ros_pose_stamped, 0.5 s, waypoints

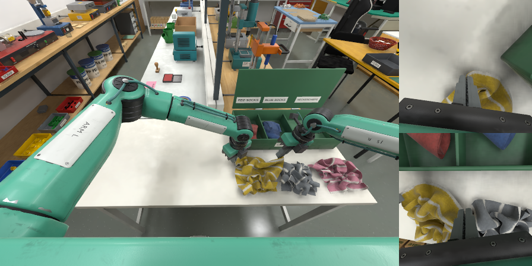R 494 -349 78, 0 21 -98, 18 -96 -21, 2. L 496 -156 37, 3 -4 -100, 51 -86 5, 2. Base. Head 0 49. Camera 134 -3 631, 66 0 -75, 0 -100 0
right_pose: {position: {x: 0.4945, y: -0.3485, z: 0.0776}, orientation: {x: -0.990, y: -0.089, z: -0.010, w: 0.105}}
right_gripper: {position: 0.0019}
left_pose: {position: {x: 0.4962, y: -0.1558, z: 0.0372}, orientation: {x: 0.964, y: 0.263, z: 0.007, w: 0.025}}
left_gripper: {position: 0.0016}
base: {forward: 0.0000, left: 0.0000, turn_left: 0.000}
head: {pan: -0.001, tilt: 0.849}

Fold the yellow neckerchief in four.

right_pose: {position: {x: 0.4926, y: -0.3468, z: 0.0851}, orientation: {x: -0.991, y: -0.077, z: -0.011, w: 0.110}}
right_gripper: {position: 0.0044}
left_pose: {position: {x: 0.4938, y: -0.1526, z: 0.0492}, orientation: {x: 0.969, y: 0.241, z: -0.001, w: 0.045}}
left_gripper: {position: 0.0000}
base: {forward: 0.0000, left: -0.0001, turn_left: 0.000}
